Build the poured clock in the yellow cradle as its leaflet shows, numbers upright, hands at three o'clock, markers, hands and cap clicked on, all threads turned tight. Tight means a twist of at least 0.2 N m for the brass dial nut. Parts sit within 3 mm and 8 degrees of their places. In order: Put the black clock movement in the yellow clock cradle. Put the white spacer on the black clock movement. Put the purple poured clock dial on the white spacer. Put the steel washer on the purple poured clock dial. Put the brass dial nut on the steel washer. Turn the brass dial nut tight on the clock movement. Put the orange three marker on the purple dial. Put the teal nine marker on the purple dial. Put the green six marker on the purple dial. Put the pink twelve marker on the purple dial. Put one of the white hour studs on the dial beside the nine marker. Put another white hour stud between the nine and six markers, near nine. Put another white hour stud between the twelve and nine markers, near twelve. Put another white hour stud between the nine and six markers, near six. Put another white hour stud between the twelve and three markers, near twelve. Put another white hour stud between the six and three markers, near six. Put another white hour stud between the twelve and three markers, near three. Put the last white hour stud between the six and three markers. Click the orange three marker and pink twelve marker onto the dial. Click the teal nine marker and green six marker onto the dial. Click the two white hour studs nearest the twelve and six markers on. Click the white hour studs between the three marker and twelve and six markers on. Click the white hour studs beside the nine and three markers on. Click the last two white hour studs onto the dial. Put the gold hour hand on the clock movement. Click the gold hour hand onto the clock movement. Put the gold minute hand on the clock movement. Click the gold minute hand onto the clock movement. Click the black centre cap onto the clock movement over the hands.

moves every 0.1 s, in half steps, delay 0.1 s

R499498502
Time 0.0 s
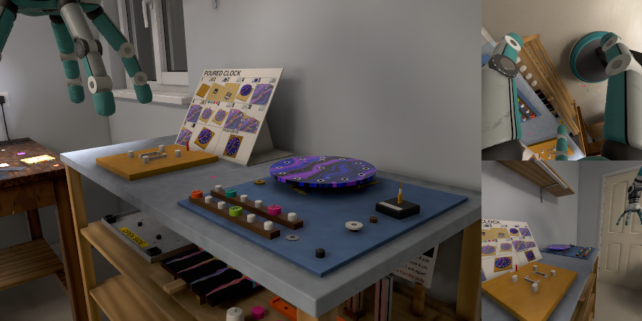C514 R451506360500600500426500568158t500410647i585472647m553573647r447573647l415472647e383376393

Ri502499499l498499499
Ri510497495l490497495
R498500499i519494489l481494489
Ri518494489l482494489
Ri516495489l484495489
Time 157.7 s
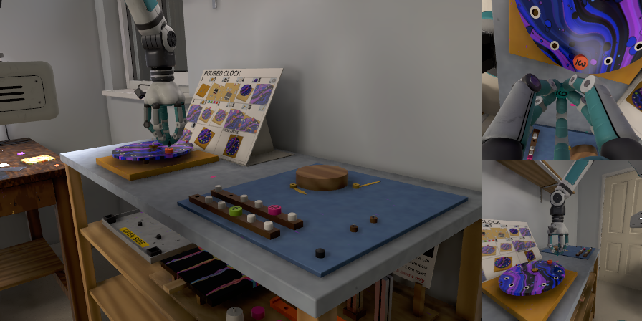C514 R448547518501600499600499499018t500483646i516494646m510513647r490513646l484495647e422407456

R433484599
R433484599
R433486599
R436492597
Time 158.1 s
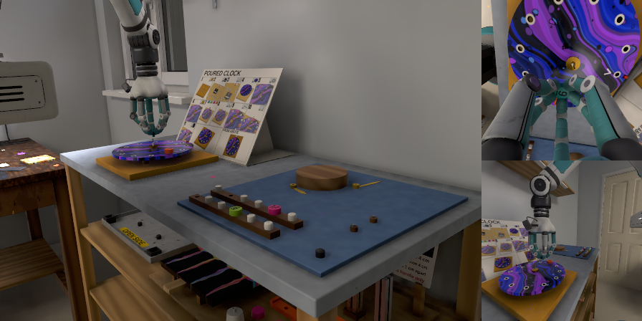C514 R435544538501600499600499499018t500483646i516494646m510513647r490513646l484495647e415415465

R436502593
R447520577
R462536557
R479536529
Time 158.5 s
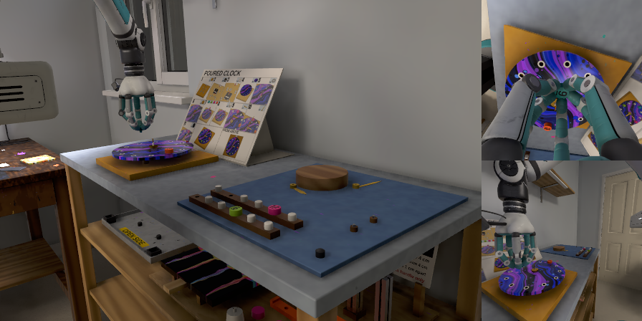C514 R421544560501600499600499499018t500483646i516494646m510513647r490513646l484495647e408429475

R493526507
R500512498
hold
hold
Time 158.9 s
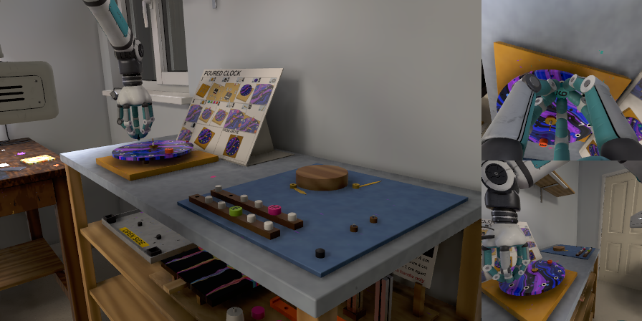C514 R417551566500600500600500499018t500483646i516494646m510513647r490513646l484495647e407436479

hold
R499502496
R501506496500502502500
R501508496500504502500
R500508498
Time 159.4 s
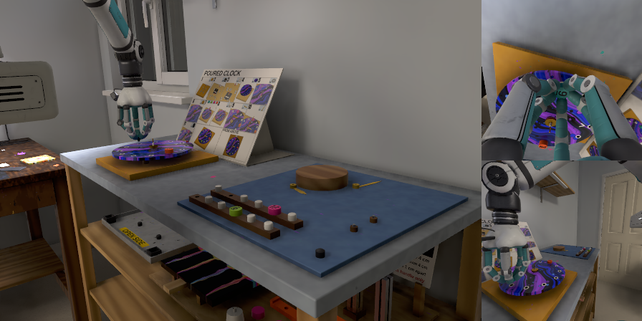C514 R417552566500600500600500498018t500483646i516494646m510513647r490513646l484495647e408437479

R498508498i489506493r506490494l513504493
R498508498
R500504498
R500506498
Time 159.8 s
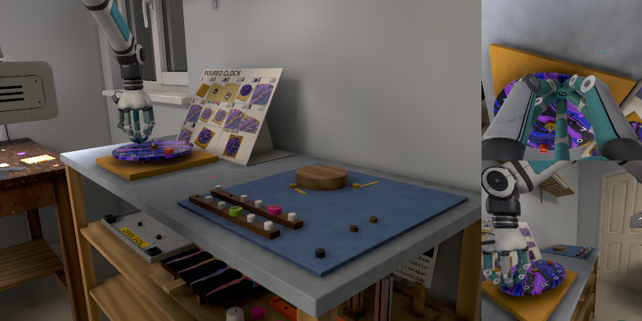C514 R417554566499600500600501497018t500483646i516495646m510514647r490513647l484495647e408438479

hold
hold
hold
R499498496t500505497i492504495m494491494r505492495l510504495
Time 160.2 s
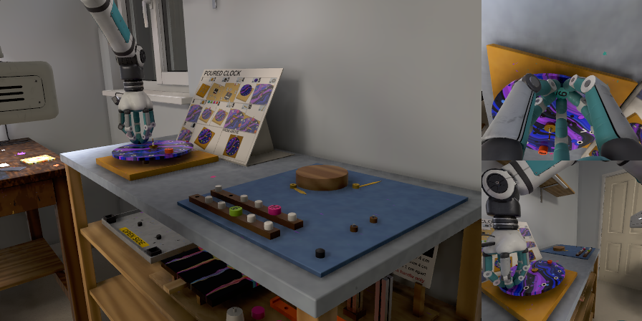C514 R417556566499600500600501497018t500483646i516495646m510514647r490513647l484494647e408439480

R499500496t500502499i497501498m498497498r502497498l503501498
Rt500499500i501500500m500501500r500501500l499500500
R500498498
Rt500499500m500501500r499501500l499500500
R501496496t500499500i501500500
R499494496t500497500i503499500m502502500r498502500l497499500
R498492498t500499500i502500500m501501500r499501500l498499500
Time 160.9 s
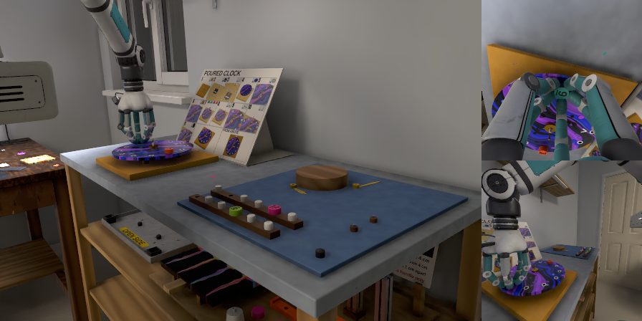C514 R417555566499600500600501497022t500481646i518494646m511515647r488515647l482494647e408439480

R500484498t500496500i504499500m503504500r497504500l495498500
R503474494t500496500i504499500m503504500r497504500l495499500
R512460476500498500500
R524452451500494500500r499502500l498500500
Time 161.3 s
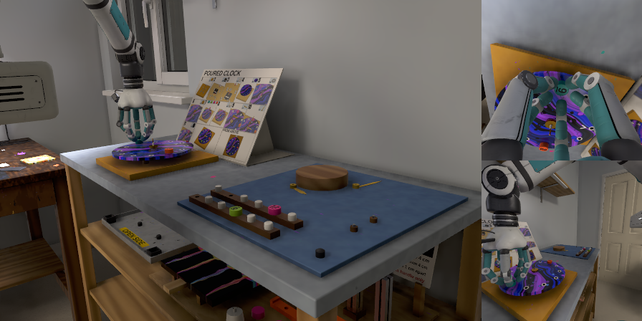C514 R417553566499600500600501497030t500477646i522494646m513518647r486518647l478492647e408437479

R541462422502488500500
R553482395500486500500t500500501
R559496386498486500500i500499500m500500499
R561502386498484500500
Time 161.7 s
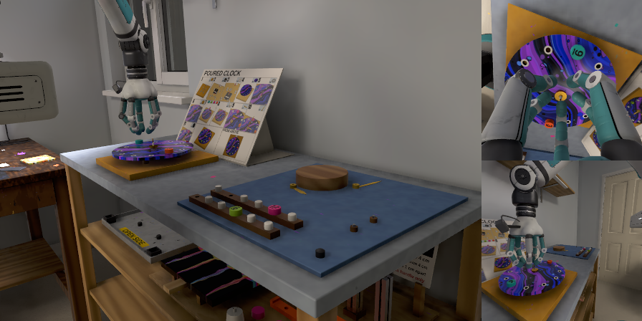C514 R426546550499600501600501505034t500475646i524493646m515520647r485520647l476492647e412420470

R561504386500484500500
R559506386500484500500
R559506384498484498500
R561506384498484498500
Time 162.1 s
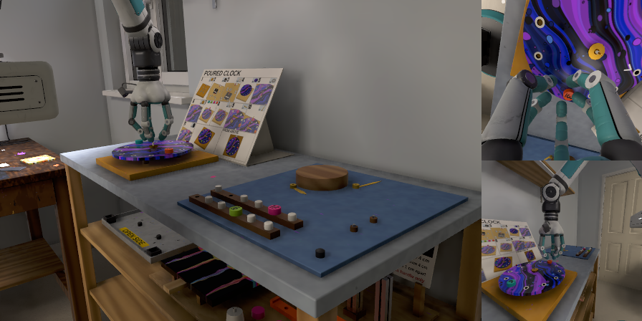C514 R439547525499600501599501517034t500475647i523492646m515520646r485520647l476492647e419409458

R561504386498484500500
R559504386498484500500
R559506386500484500500
R561506386500484500500
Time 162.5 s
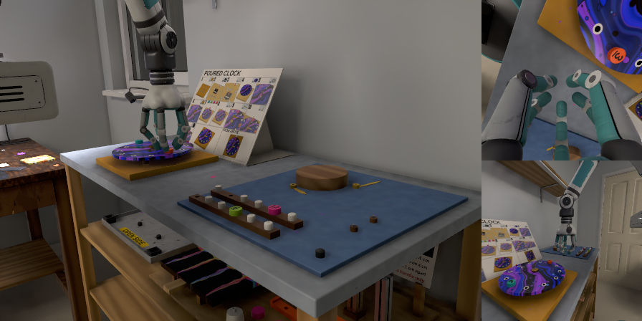C514 R453548500500600500596500529034t500475647i523492646m515520646r485520647l476492647e426402448

R561506386498486498500
R561506386498486498500
R559506386498484500500
R561506386498484500500
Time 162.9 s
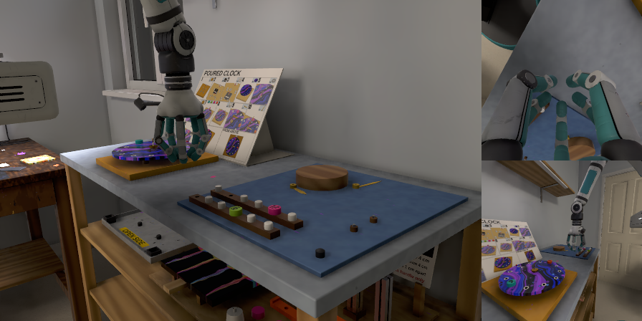C514 R466550474500600501591500540034t500475647i523492646m515520646r485520647l476492647e434398437

R561506386498484498500
R561506386498484498500
R561506386498484500500
R561506388498486500500
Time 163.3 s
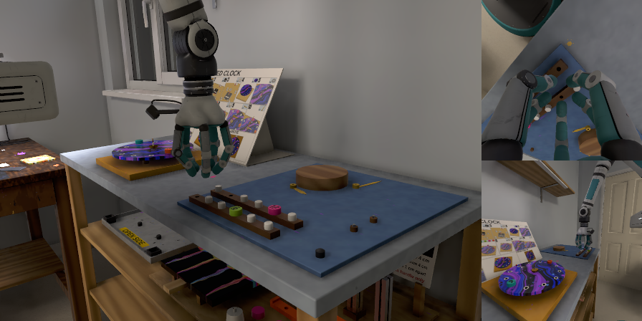C514 R480552449500600500586500552034t500475647i523492646m515520646r485520647l476492647e442398425

R552506401500488498500
R543504420498488498500
R531502444498492500500
R519500469498496500500
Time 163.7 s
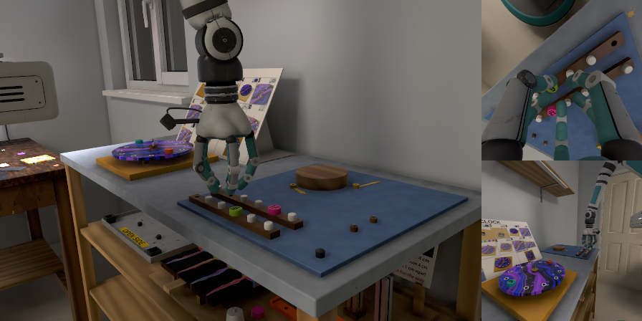C514 R491553428500600501580500560034t500475647i523492646m515520646r485520647l476492647e450399413

R508500485
hold
hold
hold
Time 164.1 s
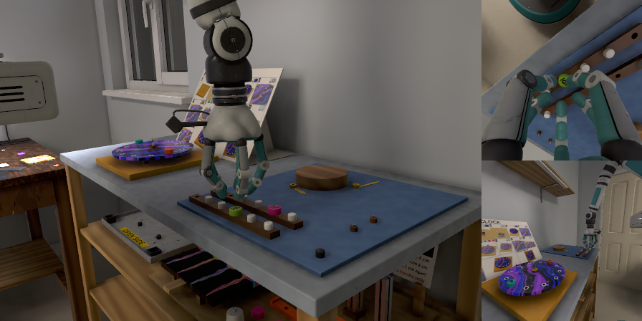C514 R494554423500600500579500562034t500475647i523492646m515520646r485520647l476492647e451399411

R500506502
R499516504
R499522506
R499524504500500498500
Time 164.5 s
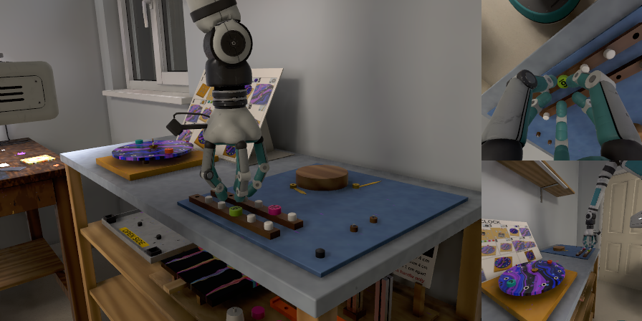C514 R494556424500600500579500562034t500475647i523492646m515520646r485520647l476492647e453401412

R498524502
R498522500t500503500i499501500m499499500r501499500l503501500
R498518498t500506500i496502500m497497500r503496500l506502500
R500510498
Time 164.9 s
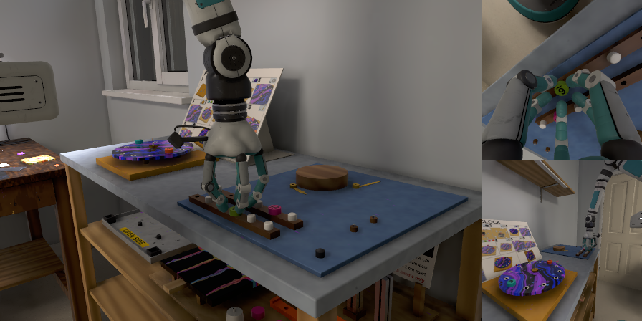C514 R494561425500600500579500562033t500476647i523492646m515520646r485520647l477493647e456404414

R498504498t500506499i495501500m497496500r503496499l506502499
Rt500506499i495501500m498496500r503496499l506502499
R498500500t500505500i495501500m498496500r503496500l506502500
Rt500499500i495502500m501500500r500501500l501500500
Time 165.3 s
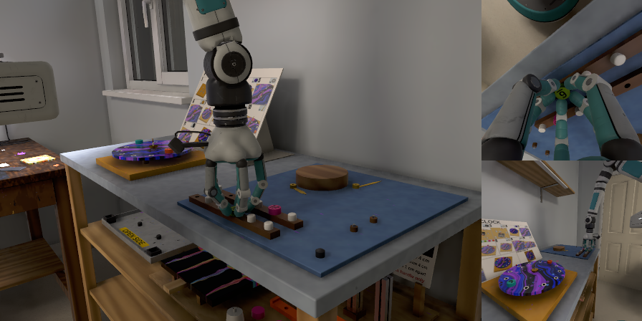C514 R494563425500600500579500562022t500483647i518494647m512516647r488516646l483495647e458406414

Rt500502499i498501499m499498499r501499499l503501498
Rt500506497i494502496m496494496r504495496l508502495
R500498498t500509495i490504493m493490494r507490494l512504493
R500486498t500509495i489504493m492489493r508489493l513504492
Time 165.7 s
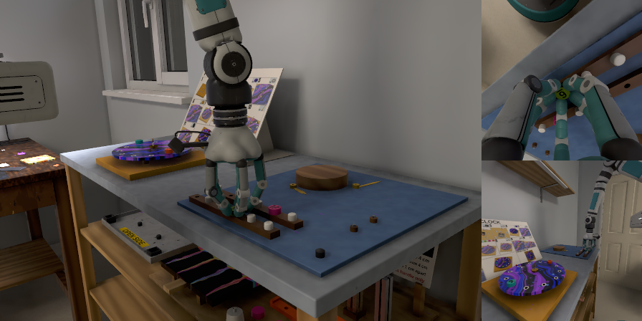C514 R494563425500600500579500562020t500484647i517494647m511516647r489515646l484495647e458406414

R495474503t500507496i491503495m493491495r506492495l511504494
R478468525t500506497i492502496m494492496r505493496l509503495
R457470552i493502496m494493496l508503496
R439476577
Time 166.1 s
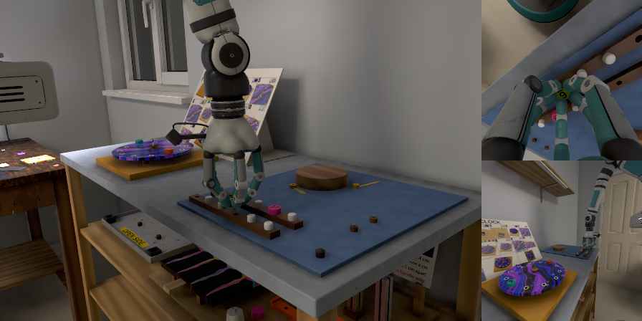C514 R492558427501600500579500562019t500485646i516495646m511515647r489515646l485495646e454402415

R428484594i492503496m494492495l509503496
R423488599i491503495m493491494r506492495l511504494
R421490599t500508496i490503494m492490493r507491494
R421492599502498502500i489503494r507490494l512504493
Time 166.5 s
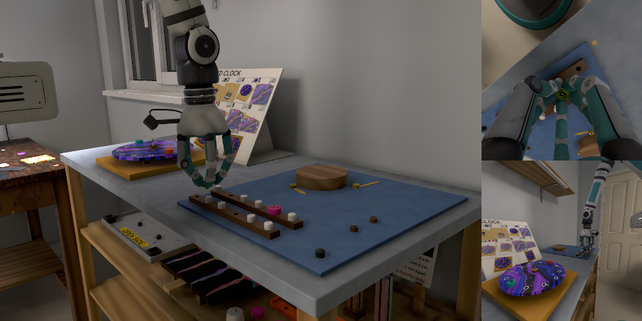C514 R478555447501600499579500562019t500485646i516495646m511515646r489515646l485495647e443398425

R421492599
R421492601i490503495
R421492601m492490494
R421492599
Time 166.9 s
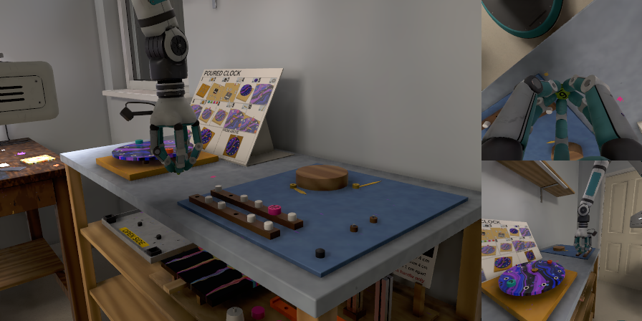C514 R460553469501600499578500562019t500485646i516495646m511515646r489514646l485495646e432398437

R423492599
R423492601
R423492601
R423492601
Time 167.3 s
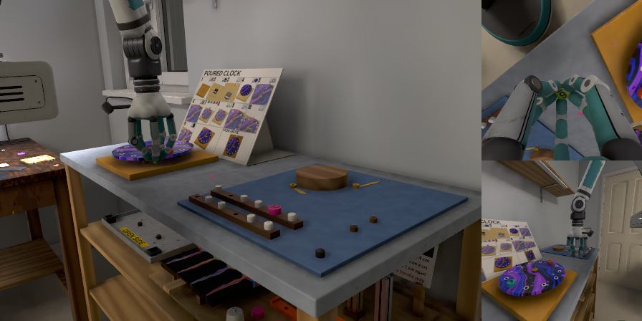C514 R443551492501600499578500562019t500485646i516495646m511515646r489514646l485495646e422400447

R423490601
R423492599502498502500
R424494595
R434496585
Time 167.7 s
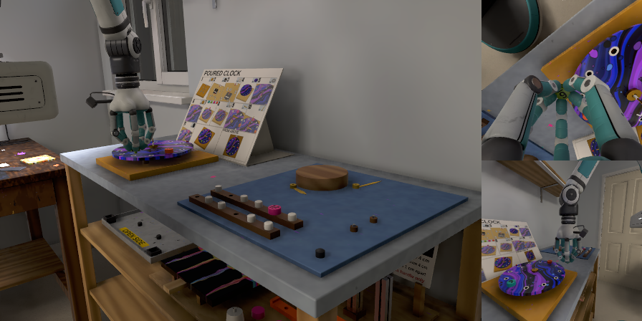C514 R425550515500600499578500563019t500485646i516495646m511515646r489514646l485495646e412405456

R446500568502500500500t500507496i491503495m493491494r507492495l511505494
R465506543t500507497i492502496m493492495r506493495l509504495
R480508521t500506497i493502497m494493496r505494496l508504496
R493504507r505493496
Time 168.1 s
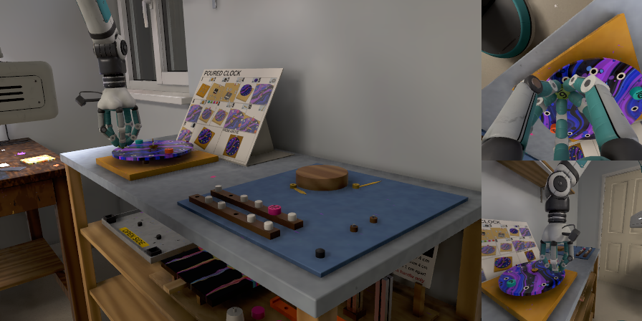C514 R413551531501600499578500563019t500485646i516495646m511515646r489515646l485495646e406411463

R498500500
hold
hold
R501502496
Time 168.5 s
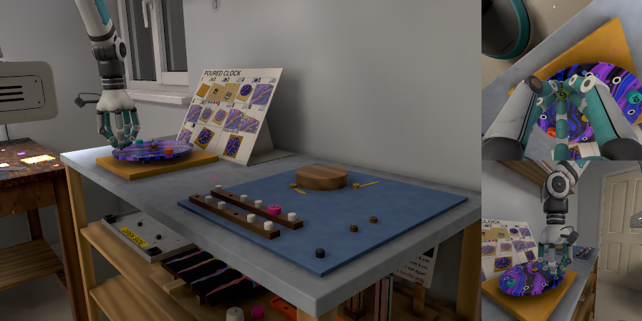C514 R412551532500600500578500563019t500485646i516495646m511515647r489515646l484495647e406412464

R503506496
R503508496
R500508498
R500510498
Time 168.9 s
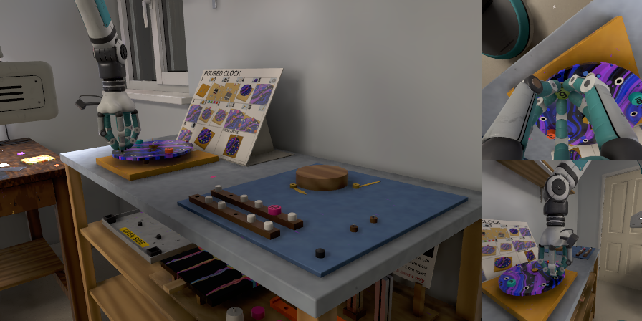C514 R413553532500600500578500563019t500485646i516495646m511515647r489515646l484495647e406413465

R500508498
R500506498
R501506496i492502496m492492495r506492496l510504495
R500506498t500507496i491503495m492491494r507491495l511504494
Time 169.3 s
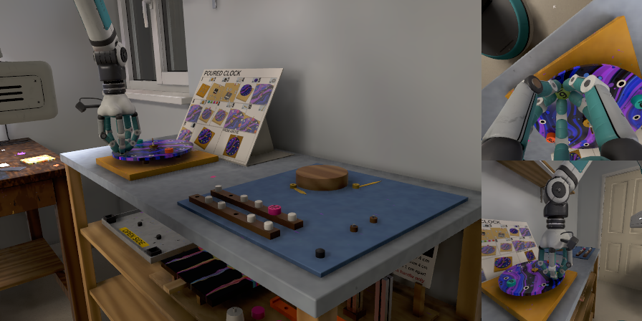C514 R413555532500600500578500563019t500485646i516494646m511515647r489515646l484495647e406414466

Rt500508496i489503495m491490493r507490494l513504493
Rt500506497i493502497m493493495r505493496l509503495
Rt500507497i492503496m493492495r506492495l510504494
Rt500506497i494502496m494494496r505494496l508504495
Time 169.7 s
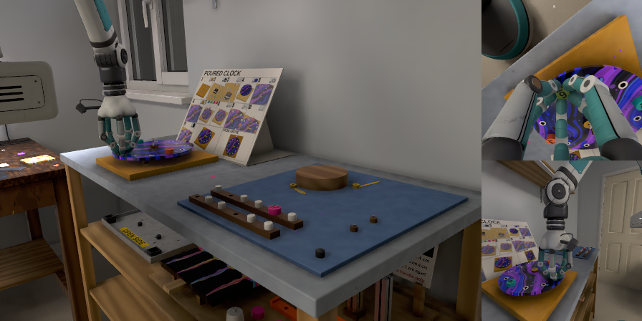C514 R413556532500600500578500563019t500484646i516494646m511515646r489514646l485495647e406415466

Rt500502499i498501499m498498499r502498499l503501499
Rt500500499i501500500m500501500r500501500l500500501
Rt500499500l499500500
Rm500501500r499501500
Rt500499500i501500500m501501500l499500499
R501496496t500497500i503499500m502503500r498503500l497499500
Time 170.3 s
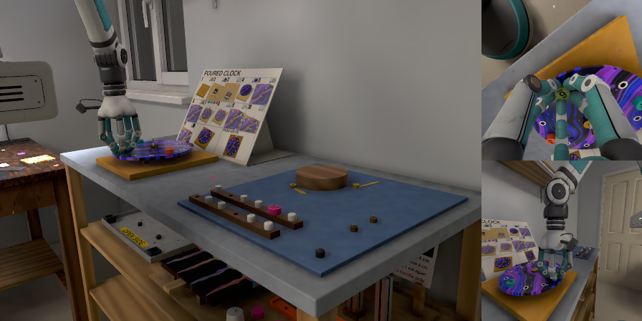C514 R413556532500600500578500563022t500482647i518494647m512517647r488516647l483494647e406415466

R501494496t500493500i506498500m503504500r497505500l493498500
R500492498t500498500i501500500m501501500r500501500l498499500
R498486498t500497500i503499500m502502500r498503500l497499500
R501478494t500497500i502500500m502502500l497499500
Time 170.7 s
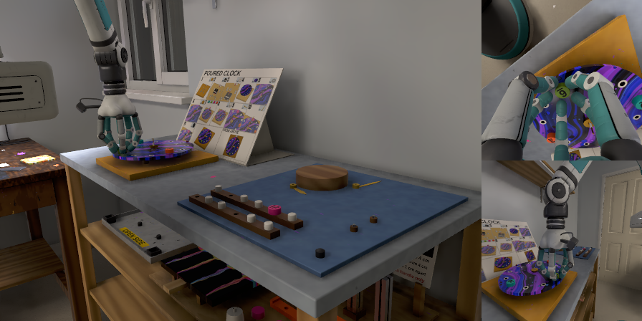C514 R413555532500600500578500563030t500478647i521493647m514519647r486519647l479493647e406414466

R520470477t500497500m501501500r499502500
R542470454i502500500l498500500
R562480429
R577492413
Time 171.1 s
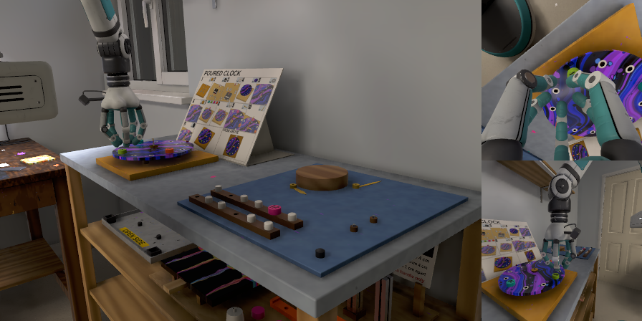C514 R419549525500600500578500563034t500475647i523493647m515521647r485520646l476492647e408409461

R584498406
R586502407
R584504406
R584504406
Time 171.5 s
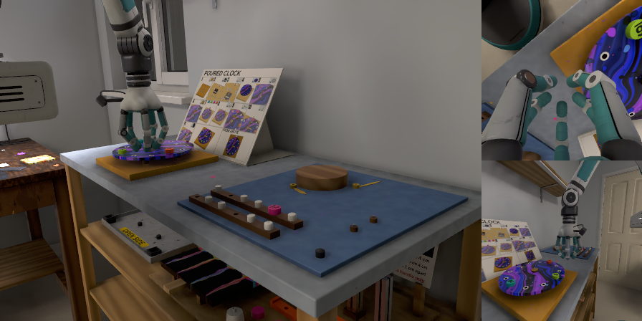C514 R438549505500600500578500563034t500475647i524492647m515520647r485520646l476492647e417402452

R584502406
R584502404
R586502407
R586504407
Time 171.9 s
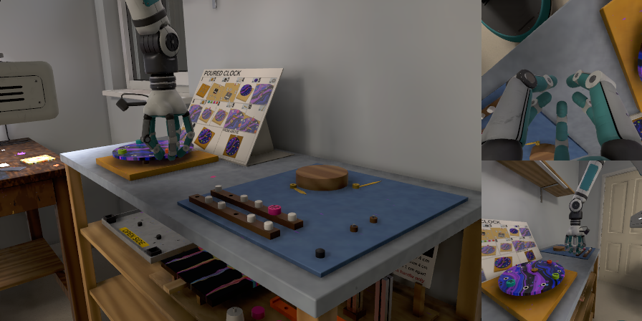C514 R455550487500600500578500563034t500475647i524492647m515520647r485520646l476492647e428399443

R586504407
R586504407
R584504406
R584504406
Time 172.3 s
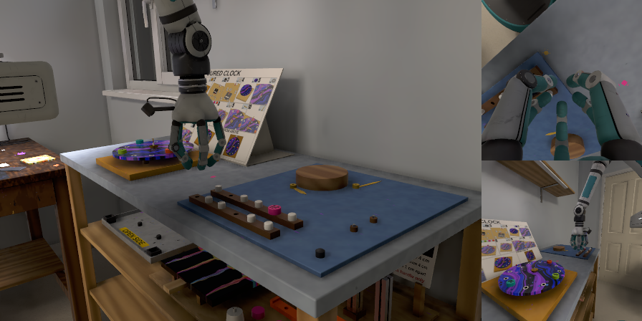C514 R476551464499600501578500563034t500475647i524492647m515520647r485520646l476492647e438399433

R586504405
R586504405
R586504407
R585502410
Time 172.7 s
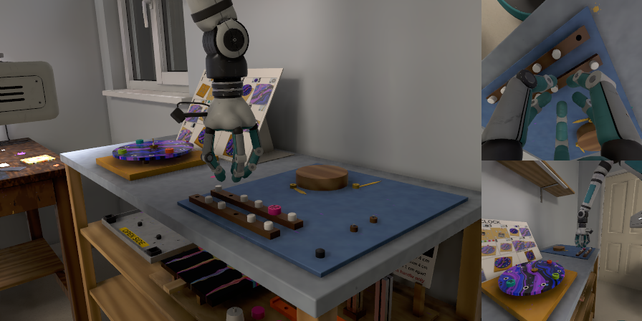C514 R495553443499600501578500563034t500475647i524492647m515520647r485520646l476492647e449401422

R576502421
R561502433
R542502454
R525500474
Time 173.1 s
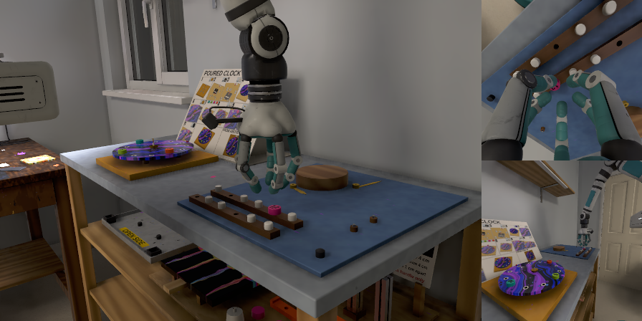C514 R510553426500600501578500563034t500475647i524492647m515520647r485520646l476492647e457405413

R510500487
hold
hold
hold
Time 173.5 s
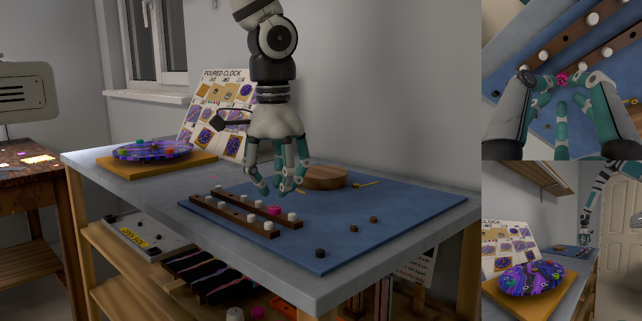C514 R513554424500600500577500563034t500475647i524492647m515520647r485520646l476492647e459406411

hold
R498506500500502500500
R496516499500504500500
R496522499500504500500
R496524499500504500500
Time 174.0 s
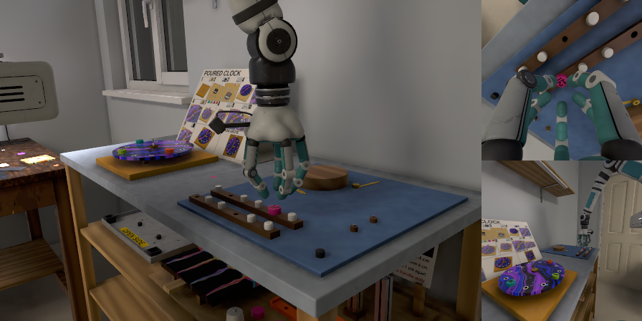C514 R513556424500600500578500562034t500475647i524492647m515520647r485520646l476492647e460407411

R496524497
R498522498t500502500i498500500m499498500r501499500l502501500
R498516500t500505500i495501500m497496500r503496500l505502500
R498510500t500505500m497496500
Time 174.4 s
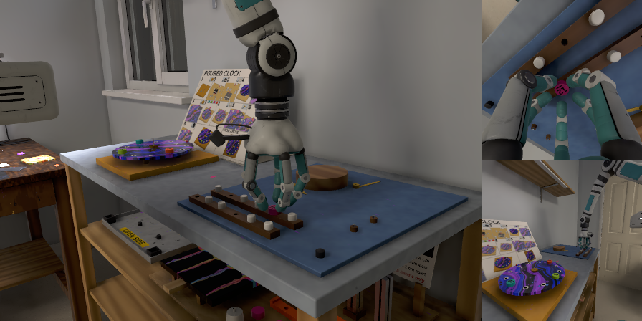C514 R512561424500600500580500561034t500476647i524492647m515520647r485520646l476493647e463410412

R498506498t500505500i495502500m497496500r503496500l506501500
R498502498t500505500i495502500m497496500r503496500l506501500
Rt500505500i495502500m497496500r503496500l506502500
Rt500501500i495502500r503496500l501501500
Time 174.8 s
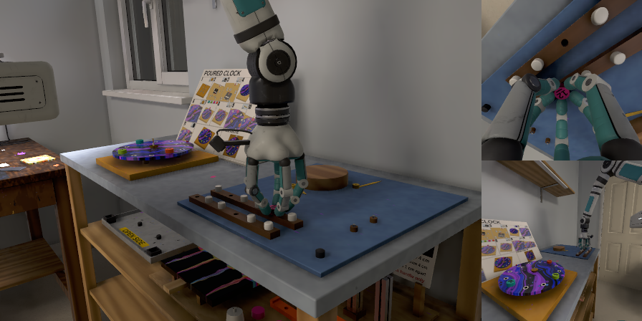C514 R512563424500600500580500561022t500482647i518494647m512516647r489516647l482494647e464411413

Rt500503498i496501497m497496497r502496497l505502497
Rt500506496i491503494m494492494r505493494l510503494
R498498500t500510494i488504492m492489492r508490492l514504491
R498486500t500509495l513504492
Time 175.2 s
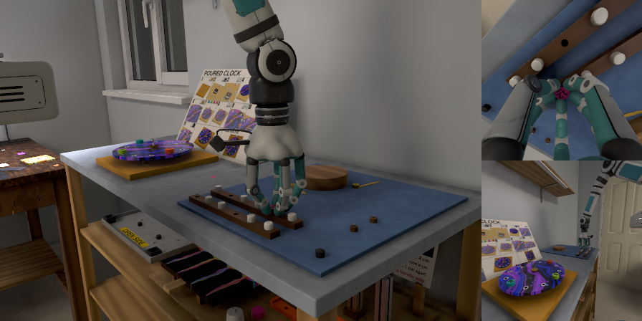C514 R512563424500600500580500561019t500483647i517494647m511515647r489515646l484495647e464411413

R495474503
R485468530t500508496r507490494
R472468560
R459476591
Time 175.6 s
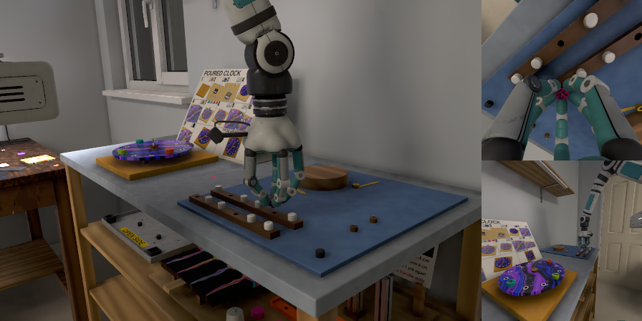C514 R511558427500600500580500561018t500484646i516495646m511514646r490514646l484495646e460408414

R450484607
R447490615
R447492617
R447492617
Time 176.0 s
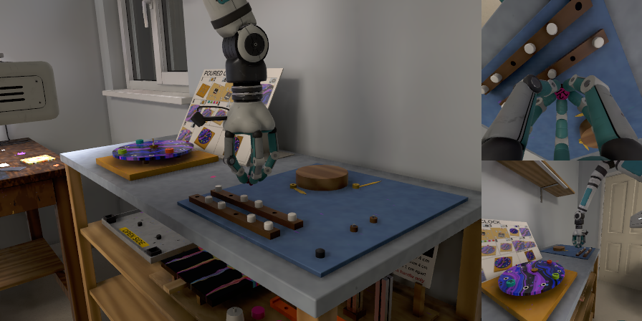C514 R502555446500600499580500561018t500484646i516495646m511514646r490514646l484495646e453405425

R447492615
R447492615
R449492617502498500500
R449492617
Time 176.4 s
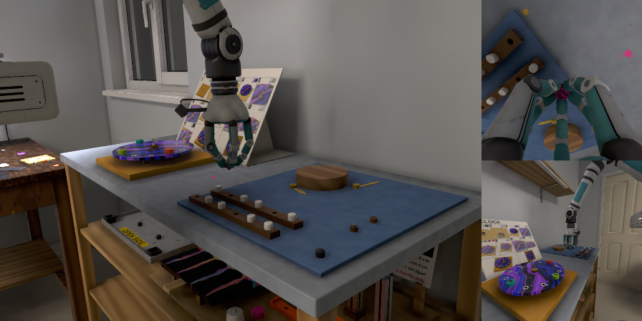C514 R489553476500600499580500561018t500484646i516495646m511514646r490514646l484495646e445407438

R447492615
R447492615
R449492615
R449492615
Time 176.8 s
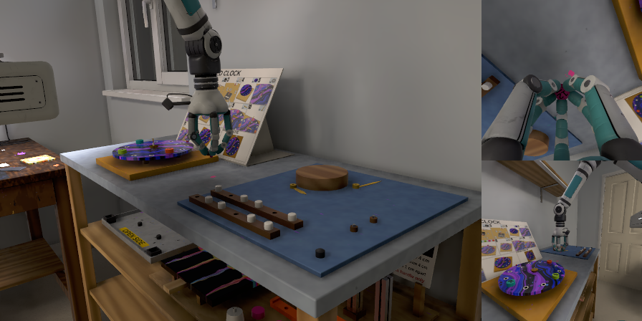C514 R477552503500600499579500561018t500484646i516495646m511514646r490514646l484495646e438411451

R447492613
R447490613
R449490615
R449492615
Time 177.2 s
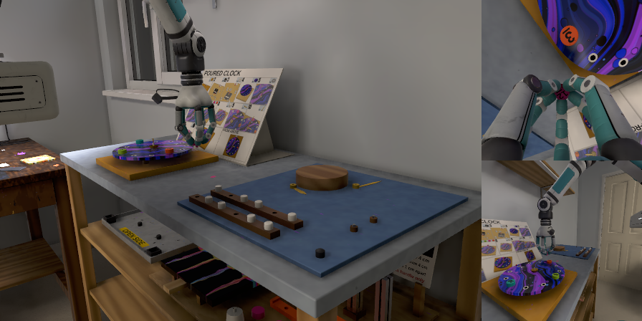C514 R465550529500600499579500561018t500484646i516495646m511514646r490514646l484495646e431419462

R450494611502498500500
R454496596
R463500577
R476506551
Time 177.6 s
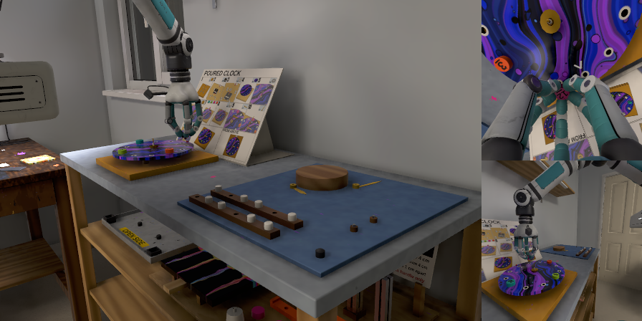C514 R454550554500600499579500562018t500484646i516495646m511514646r490514646l484495646e425432473

R488510524
R495504507
hold
R500498498
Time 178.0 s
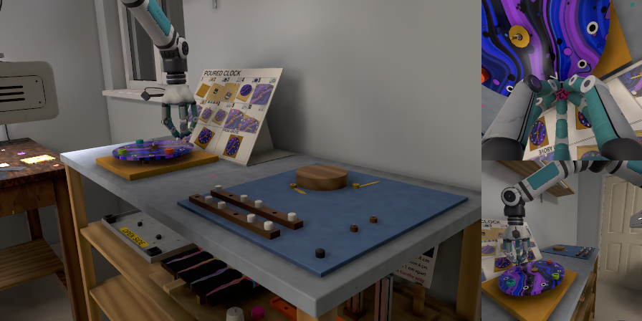C514 R451551562500600499579500562018t500484646i516495646m511514646r490514646l484495646e424439477

hold
hold
R501502496
R503506496502502500500
